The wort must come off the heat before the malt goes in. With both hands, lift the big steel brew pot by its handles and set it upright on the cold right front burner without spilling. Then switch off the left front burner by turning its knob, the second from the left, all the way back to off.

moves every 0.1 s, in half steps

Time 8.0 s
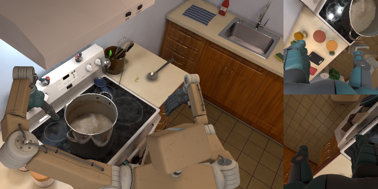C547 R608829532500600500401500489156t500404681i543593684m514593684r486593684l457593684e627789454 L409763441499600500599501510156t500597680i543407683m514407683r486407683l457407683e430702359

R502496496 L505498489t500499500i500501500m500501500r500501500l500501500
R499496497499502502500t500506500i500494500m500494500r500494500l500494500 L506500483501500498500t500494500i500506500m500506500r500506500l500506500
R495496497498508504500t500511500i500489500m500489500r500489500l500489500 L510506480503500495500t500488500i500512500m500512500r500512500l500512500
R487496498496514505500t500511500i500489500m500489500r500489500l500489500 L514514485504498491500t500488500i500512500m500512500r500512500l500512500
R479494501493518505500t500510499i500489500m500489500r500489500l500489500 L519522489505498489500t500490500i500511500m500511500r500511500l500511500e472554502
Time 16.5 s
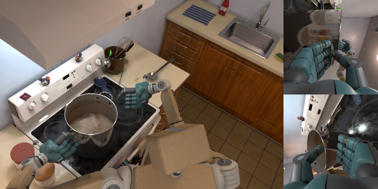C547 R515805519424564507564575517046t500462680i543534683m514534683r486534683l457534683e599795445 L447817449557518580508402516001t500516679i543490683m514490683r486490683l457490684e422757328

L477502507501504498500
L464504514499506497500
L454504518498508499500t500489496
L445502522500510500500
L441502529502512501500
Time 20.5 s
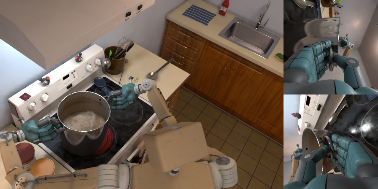C547 R496815521424565502564574519004t500484680i543514686m514514686r486513686l457513686e589787447 L422815468576519562515402512000t500504675i543490684m514490684r486490684l457490684e424784361

R509438495t500521488i500484493m500484493r500484493l500484493 L514440498
R516438499t500520489i500483493m500483493r500483493l500483493 L518436500
R527440504 L523446507
R528456507t500517491 L522460509t500490494
R521470508 L518476509
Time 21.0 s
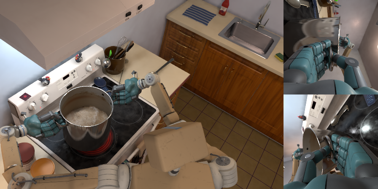C547 R500805524424565502564574520000t500488678i543513685m514513685r486513685l457513685e591783450 L426806471576519562515402512000t500503675i543490684m514490684r486490684l457490684e422779358

R514484502 L511480505
R508482497
L503480493
hold
hold
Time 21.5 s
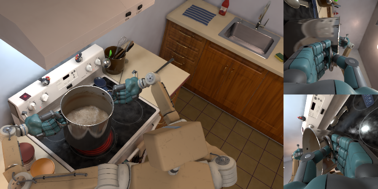C547 R500805525424565502564574520000t500488678i543513685m514513685r486513685l457513685e592782450 L426806472576519562515402511000t500503675i543490684m514490684r486490684l457490684e422779359

R516482494 L510478498
R521482499501502503500 L513480506
R525482503 L514482513
R529484505502504501500 L517482515
R537482507502506501500 L524480520502498496500t500489494i500514494m500514494r500514494l500514494
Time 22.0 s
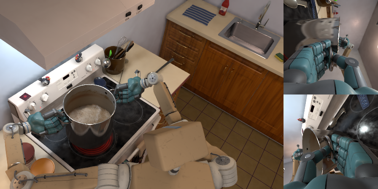C547 R504806528424565504565574518000t500488678i543513685m514513685r486513685l457513685e594783451 L429806476576519562515402511000t500503675i543490684m514490684r486490684l457490684e423781361

R547482509501506503500 L532480526503498499500
R557480516503506504500 L540478537
R565482522504508502500 L544480548
R570482529502510501500 L547480558504496500500
R576484532502512501500 L552482563504496500500
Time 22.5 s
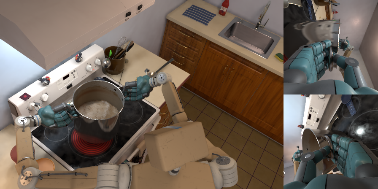C547 R517805534424564510565574514000t500488678i543513685m514513685r486513685l457513685e602785452 L439806488577519561517402509000t500503675i543490684m514490684r486490684l457490684e426787370

R580484532502512501500 L554480564
R582482528500512500500 L555478565503496499500
R581480530502514501500 L555476565504496500500
R580480532504514502500 L555478566
R577484533504512502500 L554480568504494500500
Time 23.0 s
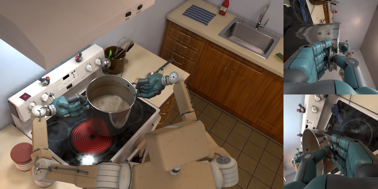C547 R538805546426564520566574506000t500488678i543513685m514513685r486513685l457513685e613786454 L455806508577519561518402507000t500503675i543490684m514490684r486490684l457490684e434795386

R579484534502514501500 L554480568504496500500
R581484530500514500500 L555480565504496500500
R581482530500514500500 L558478564m500515494
R577480528503514499500 L556478563504496500500
R573482529504512500500 L554478564506496501500
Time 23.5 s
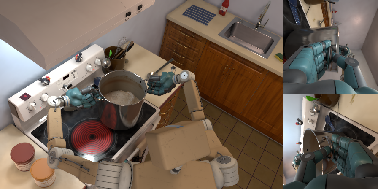C547 R557806557429565528567574498000t500488678i543513685m514513685r486513685l457513685e623784456 L469806527577519561520402505000t500504675i543490684m514490684r486490684l457490684e446798404

R567488528504512500500 L548482561l500515494
R558492522502510501500 L542486551503494499500
R548500512500508500500 L534494536
R535508501502506501500 L524500520
R523510493 L512502508
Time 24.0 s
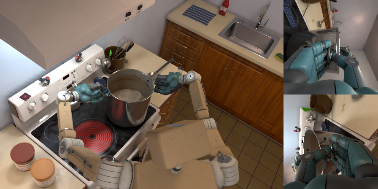C547 R568811563431565533567574494000t500488678i543513685m514513685r486513685l457513685e628782457 L478812539578520560522402505000t500504675i543489684m514489684r486490684l457489684e455796417

R513510491 L504500502
R507506490502502501500 L501498498
R508504488 L500496496503492495500
R509500486 L503492495
R510502485 L503492495
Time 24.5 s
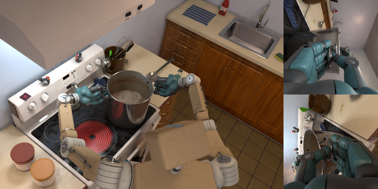C547 R568815564431564534566575494000t500488678i543512685m514512685r486512685l457512685e628784456 L478816539577519560522402503000t500505676i543490684m514490684r486490684l457490684e457796418

R509506486 L503496495
R508508488 L503498495
R508508488 Lt500486492r500514494
hold
Rt500519490m500489495r500489495l500489495 L503496495
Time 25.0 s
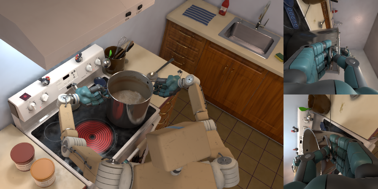C547 R568817563431564534566575494000t500489677i543507683m514507683r486507683l457507683e627783457 L478816539577519561522402503000t500506676i543492684m514492684r486492684l457492684e458795420

Rt500519490i500489495m500490496r500489495l500490496
R509508491t500514493i500492496m500493497r500492496l500493497 L503504495t500488494i500509496m500509496r500509496l500509496
Rt500504498i500497499m500498499r500497499l500498499 Lt500496498i500503499m500503499r500503499l500503499
R511502492t500498500i500501500m500502500r500501500l500501500 L502502496t500501500i500499500m500499500r500499500l500499500
Rt500497500i500503500m500503500r500503500l500503500 L502500496i500498500m500498500r500498500l500498500
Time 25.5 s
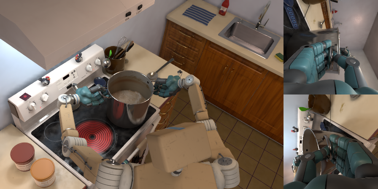C547 R568817564431563535566575495000t500489677i543508683m514508683r486508683l457508683e627783457 L479816539577518561521402503000t500508677i543491684m514491684r486491684l457491684e459795420

R509500491t500497500i500503500m500503500r500503500l500503500 L500498496t500501500i500497500m500497500r500497500l500497500
R509502491t500497501i500502500m500502500r500502500l500502500 Lt500501500i500497500m500497500r500497500l500497500
R509502491t500493501i500506500m500507500r500506500l500507500 L501496494t500506501i500493500m500492500r500493500l500493500
R511498487t500483502i500513500m500515499r500513500l500514500 L493494488t500517502i500488500m500490499r500488500l500490499
R513494486t500474502i500514499m500518499r500514499l500514499 L482492478t500527502i500485500m500481499r500485500l500483499
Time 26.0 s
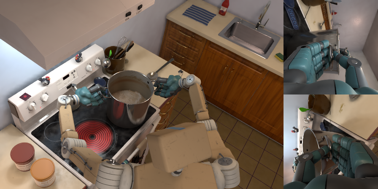C547 R569816563431564535566575494014t500478679i543518684m514518684r486518684l457518684e627782457 L477816539576517563520402503009t500517678i543482684m514482684r486482684l457482684e458796419

R519486483t500474502i500516500m500517500r500516500l500516500 L465488463t500526502i500484499m500483499r500484499l500484499
R527476480t500477501i500518500m500518500r500518500l500518500 L450484452500498500500t500518502i500486500m500486500r500486500l500486500
R535466477t500480500i500520500m500520500r500520500l500520500 L449486453502488492500t500508501i500492500m500492500r500492500l500492500
R542460473500500500500t500480500i500521500m500521500r500521500l500521500 L461490461502478486500
R548456474t500481500i500519500m500519500r500519500l500519500 L467496471502470481500t500501500
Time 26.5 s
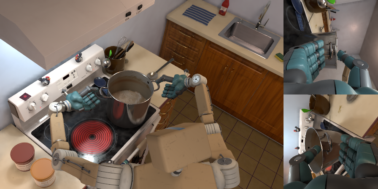C547 R576810559432564535567574494066t500451680i543543684m514543684r486543684l457543684e634786455 L466814530571514569515401504044t500536680i543466683m514466683r486466683l457466683e450801405

R545460475t500487500i500513500m500513500r500513500l500513500 L468498478503466479500
R538464481t500494500 L467504482501466479500
R530472483 L466506483501466479500
R519478487 L464506487502466481500
R513484491 L464508487502466481500
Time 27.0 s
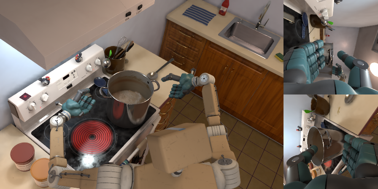C547 R585802555432564535567574494089t500441680i543556684m514556684r486556684l457556684e642787453 L454816526545501589494400504045t500537680i543466683m514466683r486466683l457466683e448810387

L465506485502466481500
L465508485502466481500
L467506486501466480500
L468506489501464480500
L468504489500464482500
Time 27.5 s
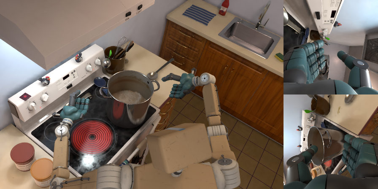C547 R585801555432564534567574494089t500441680i543556684m514556684r486556684l457556684e642786453 L444818523514495599476403498045t500537680i543466683m514466683r486466683l457466683e452817376

L468504489500466482500
L466504488501466480500
L468504489501466480500
L468502489500466482500
L467500491499466484500
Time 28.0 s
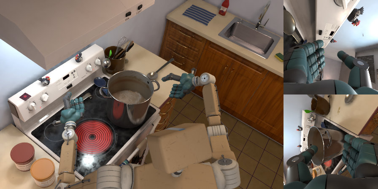C547 R585801555432564534567574494089t500441680i543556684m514556684r486556684l457556684e642786453 L434821521485495599462408490045t500537680i543466683m514466683r486466683l457466683e457822372

L469500491497466483500
L467498491498464481500
L467496491498466481500
L467496491497466483500
L467498491497466483500
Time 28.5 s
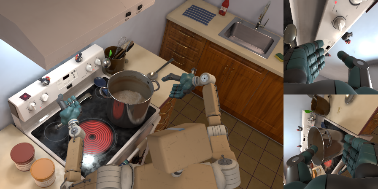C547 R585801555432564535567574494089t500441680i543556684m514556684r486556684l457556684e642786453 L423822518453504588451416478045t500537680i543466684m514466684r486466684l457466684e463824375

L466498492496466480500
L466496492496466480500
L466496492495466482500
L466498492495466482500
L468496493495466482500
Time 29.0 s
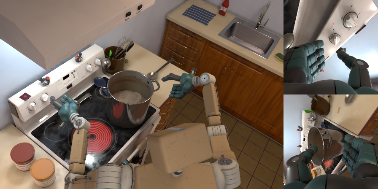C547 R585801555432564535567574494089t500441680i543556684m514556684r486556684l457556684e642786453 L412823516430518569446424465045t500537680i543466683m514466683r486466683l457466683e466823386

L470498492495470482500
L475496492496474485500
L481496493496480489500
L489494495498488495500
hold
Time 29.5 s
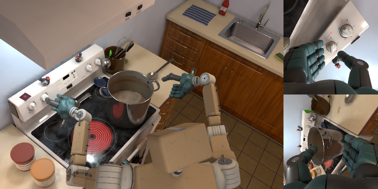C547 R585801555432564535567574494089t500441680i543556684m514556684r486556684l457556684e642787453 L407824515421527555445428457045t500537680i543466684m514466683r486466684l457466683e466820395

hold
hold
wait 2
L504492497
hold
hold
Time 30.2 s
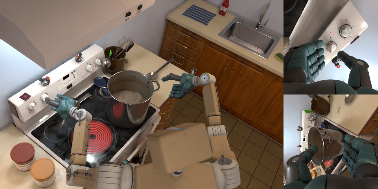C547 R585801555432564535567574494089t500441680i543556684m514556684r486556684l457556684e642787453 L407823515421527555445428457045t500537680i543466683m514466683r486466683l457466683e466820395

Li500501500m500501500r500501500l500501500
L496496498501500498500t500495500i500505500m500505500r500505500l500505500
L492496503
L482498509t500495500i500505500m500505500r500505500l500505500
L475502515t500495500i500505500m500505500r500505500l500505500
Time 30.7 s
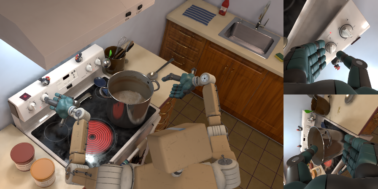C547 R585801555432564535567574494089t500441680i543556684m514556684r486556684l457556684e642787453 L404824516421528555445429457036t500533680i543471683m514471683r486471683l457471683e465818396

L472504516498500499500t500495500i500505500m500505500r500505500l500505500
L475504515t500495500i500505500m500505500r500505500l500505500
L482500509t500495500i500505500m500505500r500505500l500505500
R504496495 L491500505t500495500i500505500m500505500r500505500l500505500
L497496501t500495500i500505500m500505500r500505500l500505500
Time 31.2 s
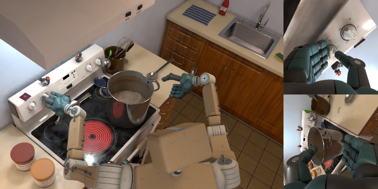C547 R585801555432564535567574494089t500441680i543556684m514556684r486556684l457556684e642787453 L398826520421529555444429457022t500527680i543479683m514479683r486479683l457479683e463815400

Lt500495500i500505500m500505500r500505500l500505500
L502494496t500495500i500505500m500505500r500505500l500505500
Lt500495500i500505500m500505500r500505500l500505500
Lt500496500i500505500m500505500r500505500l500505500
Lt500496500i500505500m500499500r500499500l500505500
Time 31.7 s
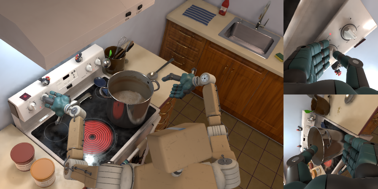C547 R586801555432564535567574494089t500441680i543556684m514556684r486556684l457556684e642787453 L398826520422529555444429457010t500521680i543485684m514485684r486485684l457485684e463815401

Lt500496500i500505500m500499500l500505500
L500494496502498501500t500499500i500506500r500498500l500506500
L500494496508496497500t500501500
L501494498516494490500
L499494497527490480500
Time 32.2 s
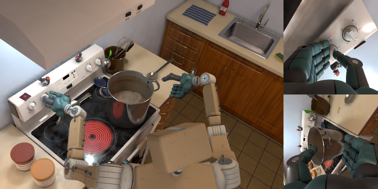C547 R586801555432564535567574494089t500441680i543556684m514556684r486556684l457556684e642787453 L398826520421528555443433452010t500520680i543485684m514485684r486485684l457485684e463815401

L499492497541486471500i500507499l500507499
L500494496558478459500
L500494496570474452500
L499494497576470448500
L498494495580470445500
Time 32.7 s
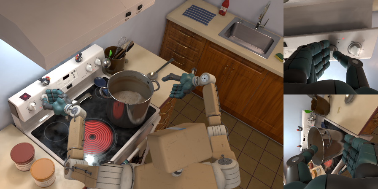C547 R586801555432564534567574494089t500441680i543556684m514556684r486556684l457556684e642787453 L398826520421528555441492420010t500521680i543485684m514485684r486485684l457485684e463815401

L498494495581470443500
L498496495581470443500t500495499i500504499m500504499r500504499l500504499
L500496496581470443500t500485494i500508497m500508497r500508497l500508497
L500498496578470444500t500477489i500511495m500511495r500511495l500511495
L500498496578470444500t500475488i500512495m500512495r500511495l500512495
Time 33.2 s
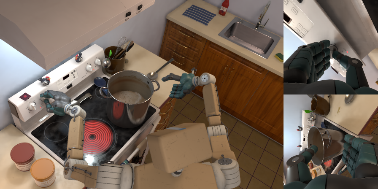C547 R586801555432564534567574494089t500441680i543556684m514556684r486556684l457556684e642787453 L398825520421528555486578439005t500519680i543488683m514488683r486488683l457488683e463815401

L500498496578470444500r500511495
L502498496578470444500
L502498496578472444500
L504498497580472445500
L504498497578470444500
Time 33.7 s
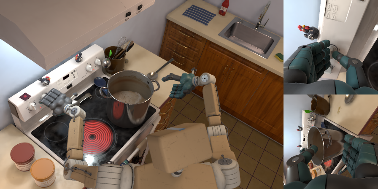C547 R586801555432564535567574494089t500441680i543556684m514556684r486556684l457556684e642786453 L398825520421528555540591511005t500519679i543488683m514488683r486488683l457488683e462815400

L504498497578470444500
L503496499575472445500
L504496500568476451500
L504496500559480460500
L504496500550482466500
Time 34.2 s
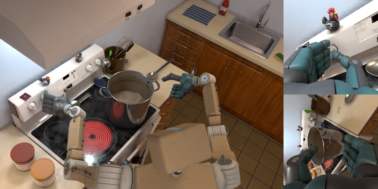C547 R586801555432564535567574494089t500441680i543556684m514556684r486556684l457556684e642786453 L398826520421528555561542567005t500519679i543488683m514488683r486488683l457488683e463815400

L504494500542484469500
L504494500538486472500
L504494500540488473500
L504494500540488473500
L504492500537488474500
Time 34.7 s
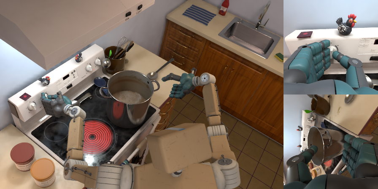C547 R586801555432564535567574494089t500441680i543556684m514556684r486556684l457556684e642786453 L398826519421528555556498583005t500519679i543488683m514488683r486488683l457488683e463815400

L504492502527490480500
L504492502520494487500
L504492502512498493500
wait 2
L505492503t500481492i500509497m500509497r500509497l500509497
L506492501t500494498i500503499m500503499r500503499l500503499
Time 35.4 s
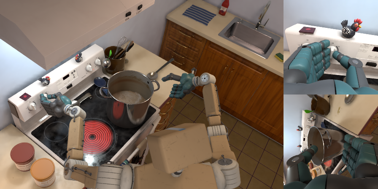C547 R586801555432564535567574494089t500441680i543556684m514556684r486556684l457556684e642786453 L398826519421528554552486584006t500519680i543487684m514487684r486487684l457487684e463815400

L510490498t500501500i500499500m500499500r500499500l500499500
L514488494t500501500r500499500
L524486487504500497500t500502499i500499499m500499499r500499499l500499499
L534482481t500502499i500498499m500498499r500498499l500498499
L542478473500500500500t500506500i500493500m500493500r500493500l500493500
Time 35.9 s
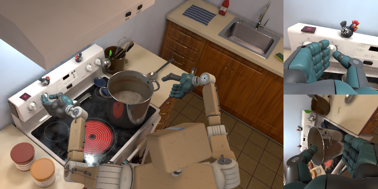C547 R586801555432564535567574494089t500441680i543556684m514556684r486556684l457556684e642786453 L402824517421529555552483584011t500521679i543485683m514485683r486485683l457485683e464817398

L544478468496502503500t500512501i500487500m500487500r500487500l500487500
L542480469489504510500t500517501i500483500m500483500r500483500l500483500
L536482471481506515500t500520501i500483500m500483500r500483500l500483500
L532484475481506513500t500521500i500482500m500482500r500482500l500482500
L527486480486506511500t500516500i500486500m500486500r500486500l500486500
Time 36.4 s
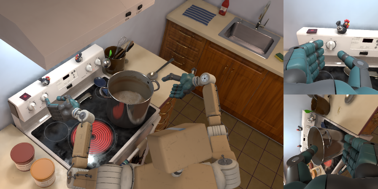C547 R586801555432564534567574494089t500441680i543556684m514556684r486556684l457556684e642786453 L412820510421529555556497583051t500540681i543463684m514463684r486463684l457463684e468822392

L520488485492504507500t500509500
L512492488496500505500t500505500
L507492495499500502500
hold
hold
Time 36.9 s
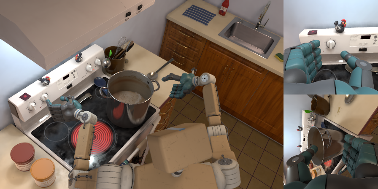C547 R586801555432564534567574494089t500441680i543556684m514556684r486556684l457556684e642786453 L415819508421528555558502582069t500549680i543454684m514454684r486454684l457454684e469823391

hold
hold
hold
hold
hold
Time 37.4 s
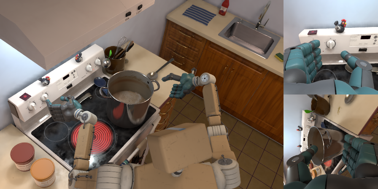C547 R586801555432564535567574494089t500441680i543556684m514556684r486556684l457556684e642786453 L415819508421528555558502582069t500549680i543454684m514454684r486454684l457454684e469823391

hold
hold
hold
hold
hold
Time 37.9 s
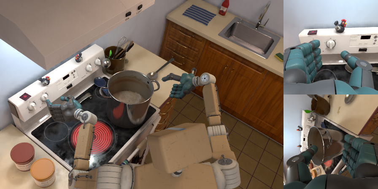C547 R586801555432564535567574494089t500441680i543556684m514556684r486556684l457556684e642786453 L415819508421528555558502582069t500549680i543454684m514454684r486454684l457454684e469823391

done
